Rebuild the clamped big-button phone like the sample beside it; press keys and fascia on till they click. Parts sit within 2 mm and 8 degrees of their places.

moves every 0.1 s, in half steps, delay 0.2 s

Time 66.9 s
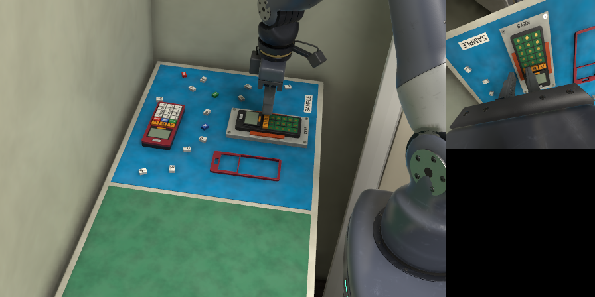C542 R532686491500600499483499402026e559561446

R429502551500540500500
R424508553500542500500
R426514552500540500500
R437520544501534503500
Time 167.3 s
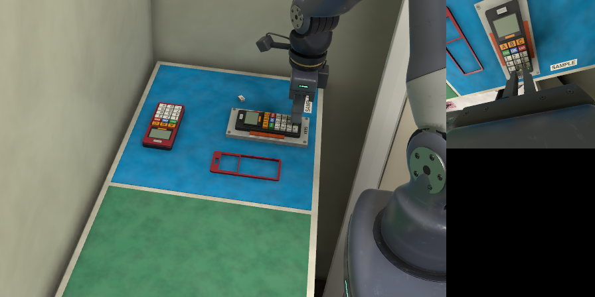C542 R546684481499600500514500599014e567555440

hold
hold
R498500499
hold
hold
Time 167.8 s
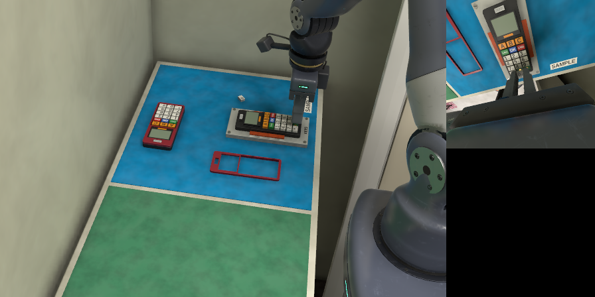C542 R546685481500600500516500599014e567555440

hold
R501506498500498500500
R501514498
R501514498500498500500
R500508500500498500505
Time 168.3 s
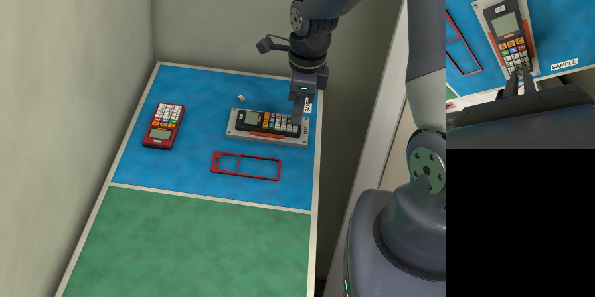C542 R546686481500600500515500599014e567555440

hold
hold
hold
R501498498
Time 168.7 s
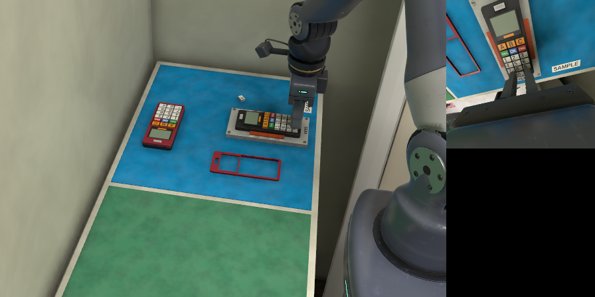C542 R546687481500600500514500599019e566556442

R502494501
R501490503
R503494513
R503504520
R503516517
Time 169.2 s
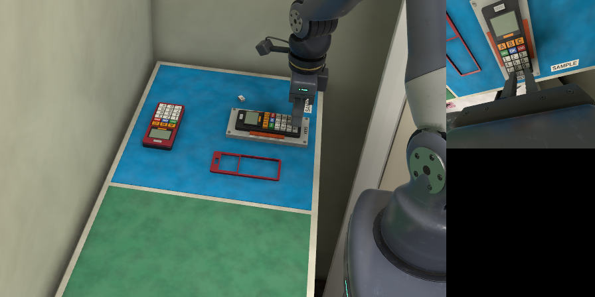C542 R546686481500600500514500599019e566556441

R499522506
R500520500
hold
hold
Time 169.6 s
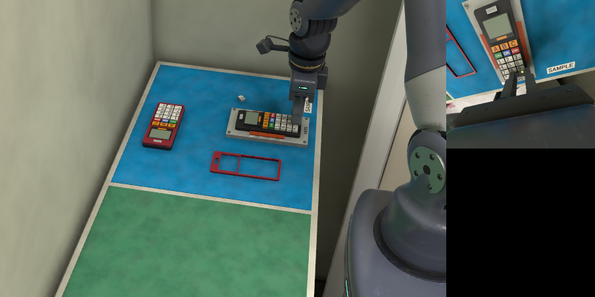C542 R546688484500600500514500599019e566557444

R500500500
R496484503501498498507
R480478517500486500500
R460482534502472501500
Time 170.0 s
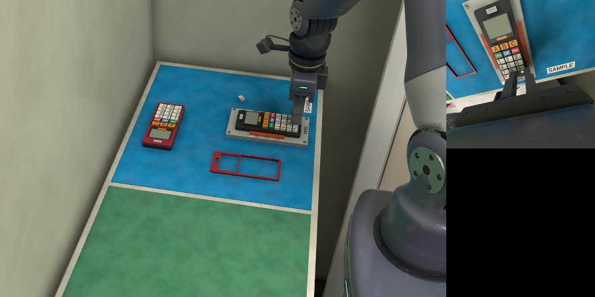C542 R546687484500600499514501599019e566557444

R443494550500460500500
R429500560500450500500
R422510566500446500500
R424516565502446501500
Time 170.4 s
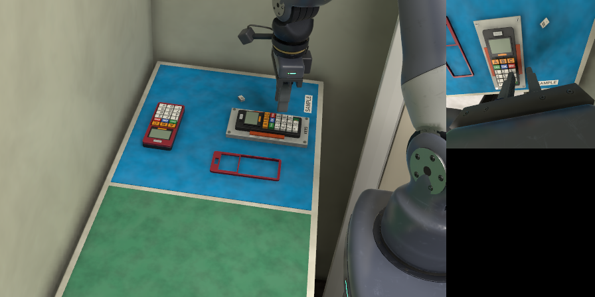C542 R537684492500600499490501600026e563559445

R436520555502454501500
R451520543502466501500
R473514522500482500500
R492504507500494500500
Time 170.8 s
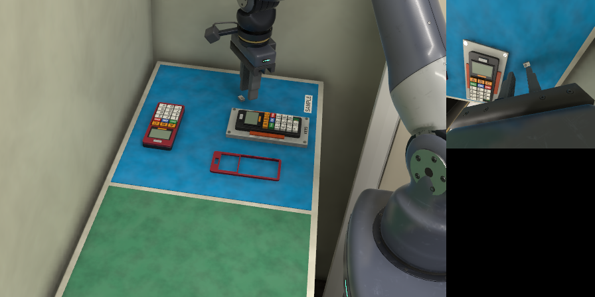C542 R522688505500600500455500589026e554569454

hold
hold
hold
hold
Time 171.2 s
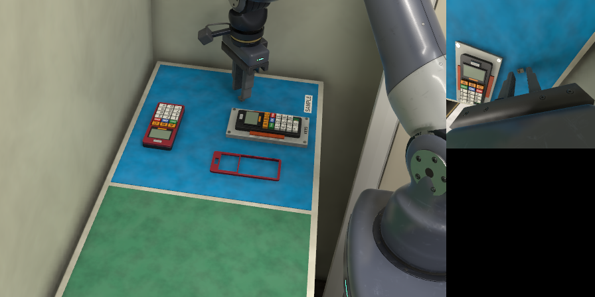C542 R519689507500600499450501587026e552572456

hold
R502498496
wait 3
R502512501
R502522501502500501494
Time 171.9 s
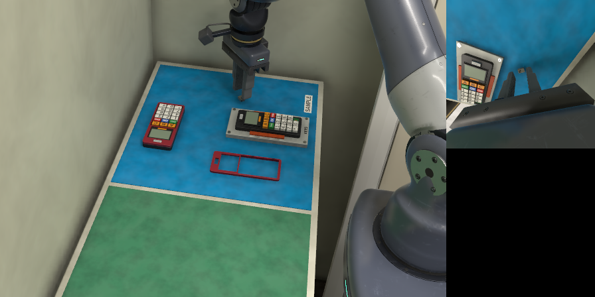C542 R519689507500600500451500587026e552572456

R500518500
R501508498500500500489
hold
hold
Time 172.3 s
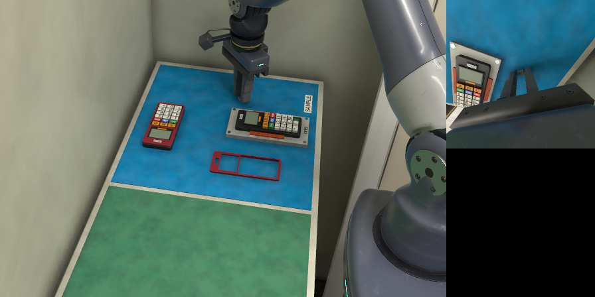C542 R520693507500600500451500587020e551573457

R501490498
R505478496500502500497
R520468483500514500500
R541464467500528500500
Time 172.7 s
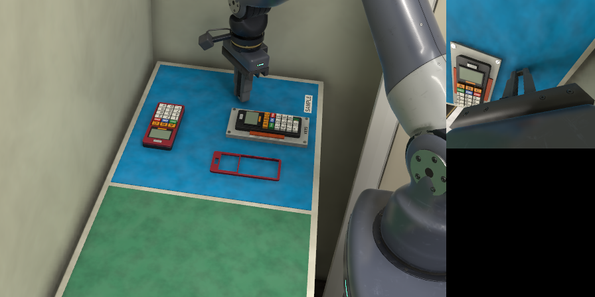C542 R520691507500600500451500587014e551573457

R561466450500542500500
R574472439500552500500
R579482433500556500500
R577492436500554500500
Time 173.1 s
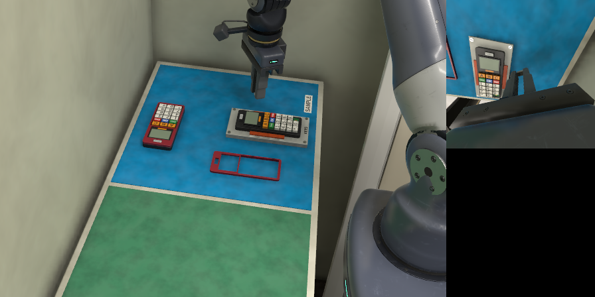C542 R529685499500600500473500596014e557565451

R566504446500546500500
R550512458498536499500
R528510476498520499500
hold
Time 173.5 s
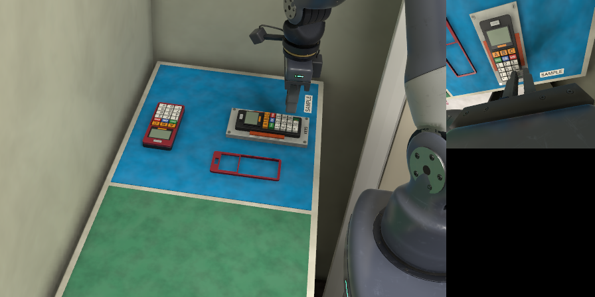C542 R545684486500600500510500599014e566556443

hold
hold
hold
hold
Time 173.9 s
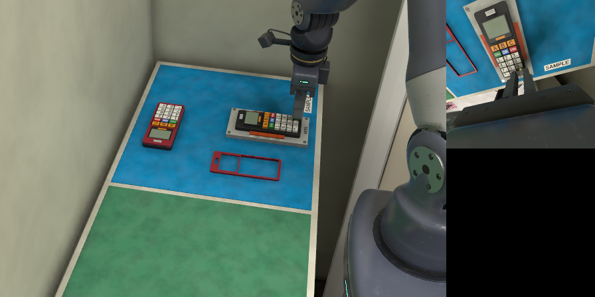C542 R547685485500600500516500599014e567556442

R498500499
hold
R500500500
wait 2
R500506500
R500514500
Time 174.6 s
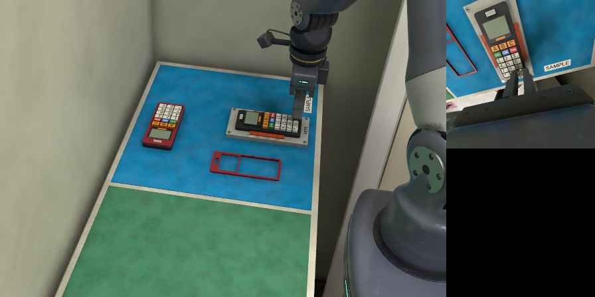C542 R547685485500600500516500599014e567556442

R500514500
R500508500500498500505
hold
hold
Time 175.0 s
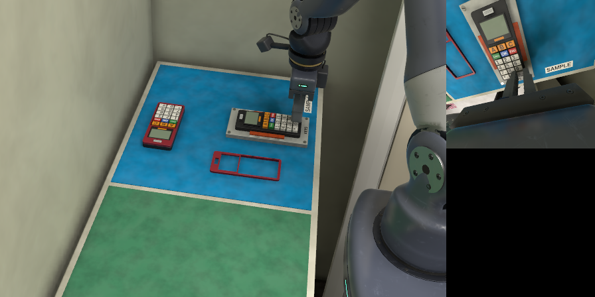C542 R547687485500600500515500599014e566557444

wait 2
R502492501
R503488504
R503494513
R503504521
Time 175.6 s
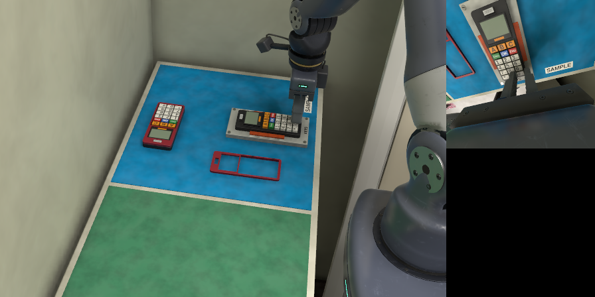C542 R547687485500600500515500599019e566557444

R502516514
R503524504
R501520498
hold
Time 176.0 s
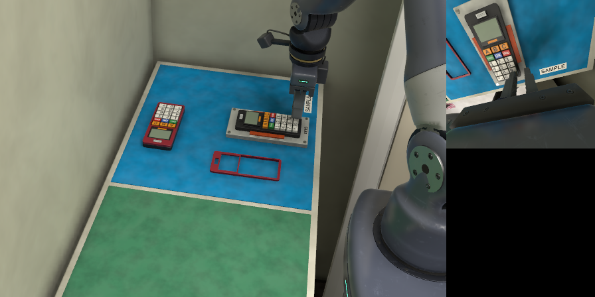C542 R547687488500600500515500599019e566558446

hold
R500500500
R497484496503500499540
R485474481503500499540
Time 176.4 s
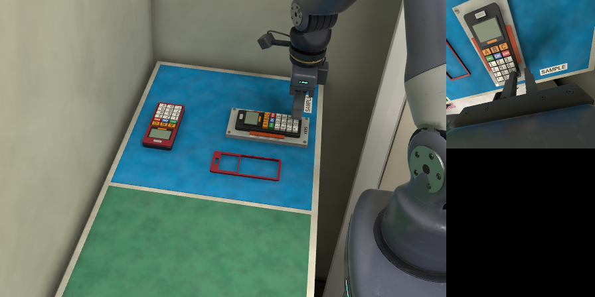C542 R547688488499600499515501599019e566558446

R469476460500500500540
R450486443500500500538
R441494432
R436500427
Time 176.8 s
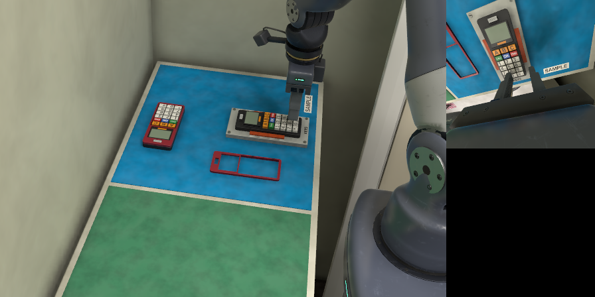C542 R545684486500600500515500599037e566556441

R435506424
R437514425
R438520428
R449526438
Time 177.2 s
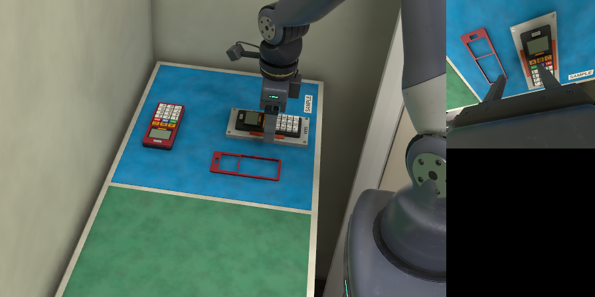C542 R530684469500600500515500599070e559554433

R459526452
R478518473499500502500
hold
hold
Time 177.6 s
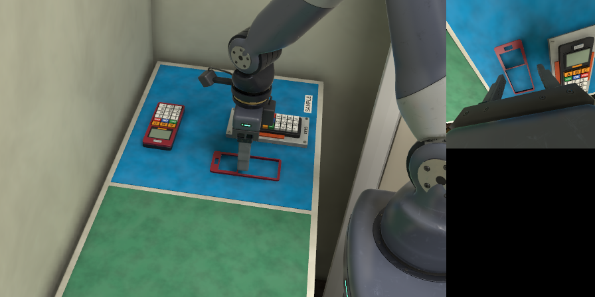C542 R519689455501600500515500599070e551556429

hold
hold
hold
R500512500
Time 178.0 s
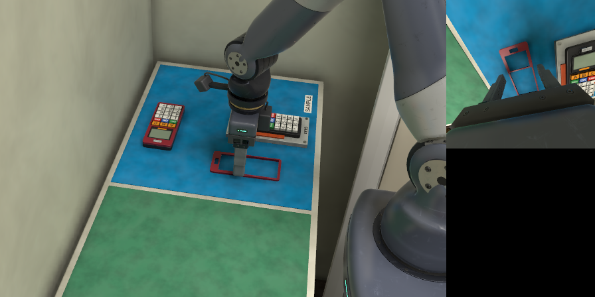C542 R518690454500600500515500599070e550556429

R500524500500500500494
R500520500
R502508501
hold
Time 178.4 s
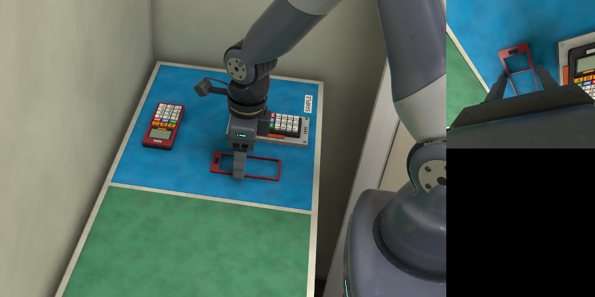C542 R518693454500600500515500599064e548558431

hold
R500500500500500500492
hold
R500498500500500500497
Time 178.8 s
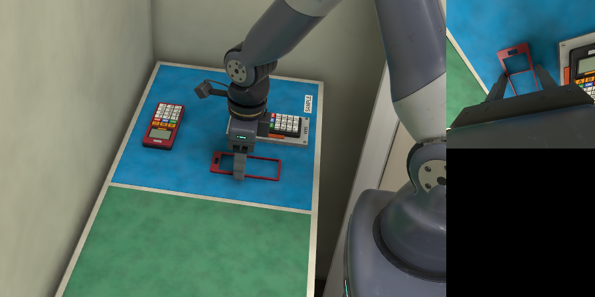C542 R518693455500600500515500599060e547559431

R500486500
R503470504
R511448519
R519432541
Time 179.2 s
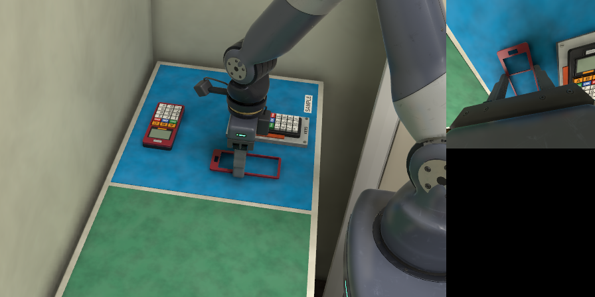C542 R518692455500600500515500599057e548558431

R528434564
R535452576
R535482581
R535508581
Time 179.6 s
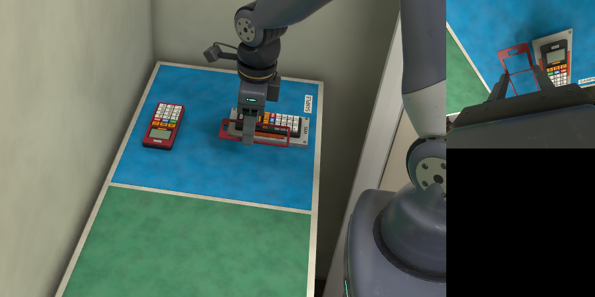C542 R522680463500600500515500599057e557553428

R530536569
R525550553
R512536529502502501500
R505512507
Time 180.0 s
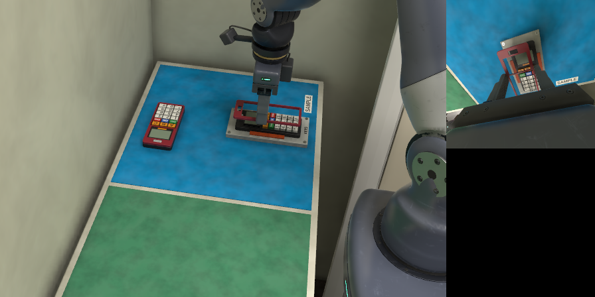C542 R529681480500600499515501599057e560556437

hold
hold
R500506500
R500514500
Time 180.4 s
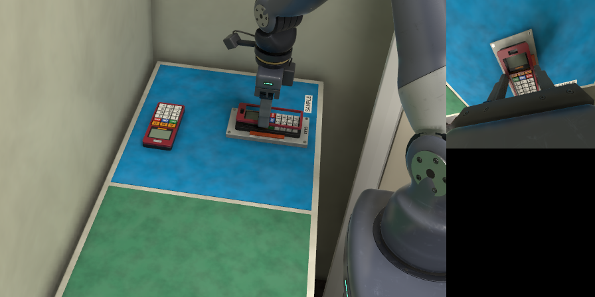C542 R530685483499600500516500599057e559558442

R501514498
R501510498501500498506
hold
hold
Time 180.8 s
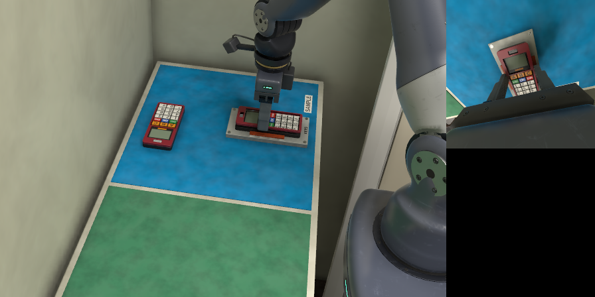C542 R530688483500600500516500599057e558559443

hold
hold
R500492500
R501484498
R505488498
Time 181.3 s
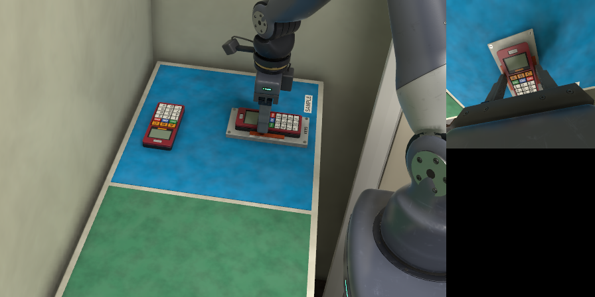C542 R530688483500600500516500599063e557560443

R511498496
hold
R504500500
hold
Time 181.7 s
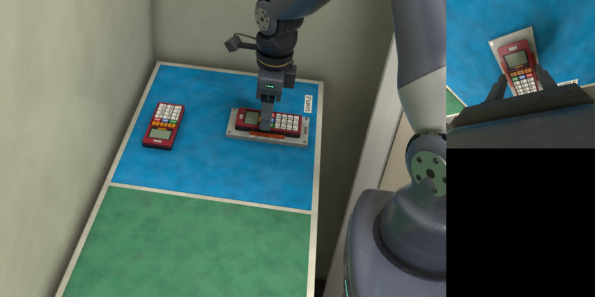C542 R532687483500600500516500599063e559559442

R500498500500500500487
hold
hold
hold
R503508499
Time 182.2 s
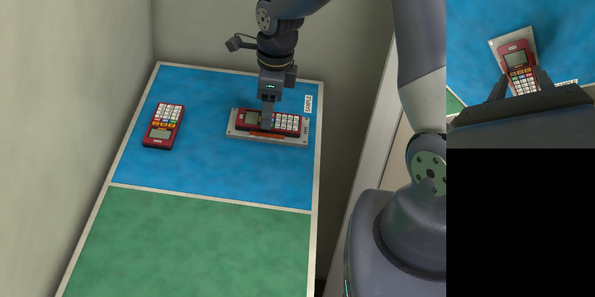C542 R532686483500600500516500599054e559559442

R503524499
R501528498
R500522500
hold
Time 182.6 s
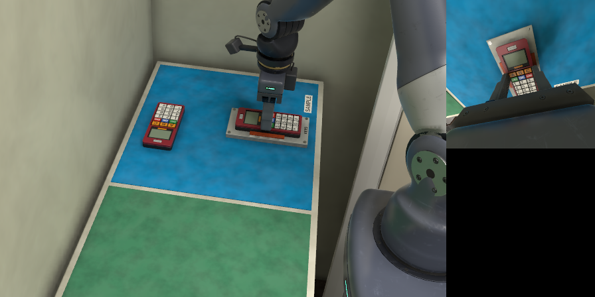C542 R532688483500600500516500599050e558559443

hold
R500504500
R500482500500500500515
R500448500
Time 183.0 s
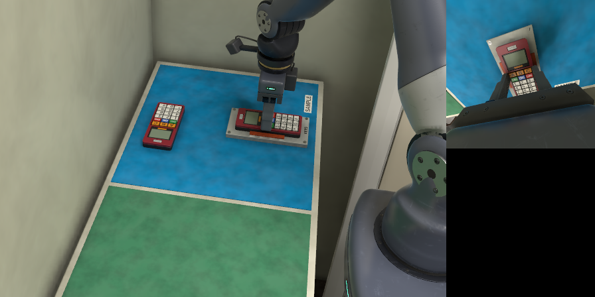C542 R532688483500600500516500599050e558560443

R500420500500500500524
R501412498
R501420498
R500452500
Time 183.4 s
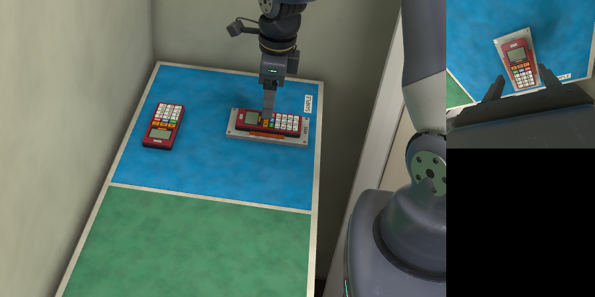C542 R532679483500600500516500599074e562555438

hold
R500500500
hold
hold
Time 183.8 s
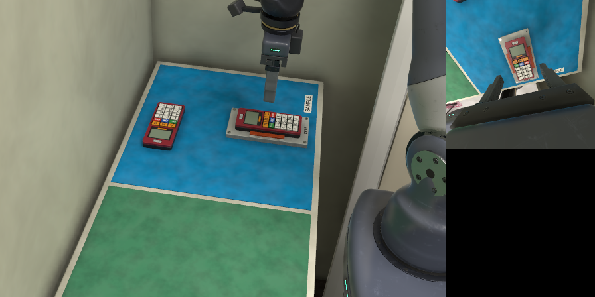C542 R532668483500600500515500599081e566551432

hold
hold
hold
hold
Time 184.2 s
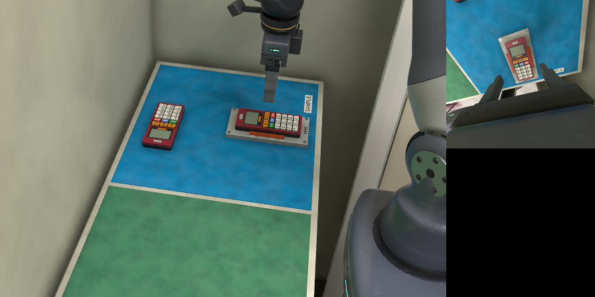C542 R532668483500600500515500599081e566551432

hold
hold
hold
hold
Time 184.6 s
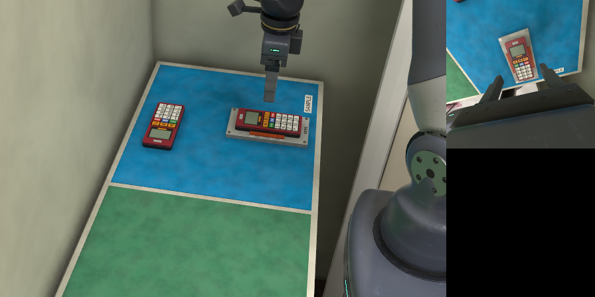C542 R532668483500600500515500599081e566551432

done
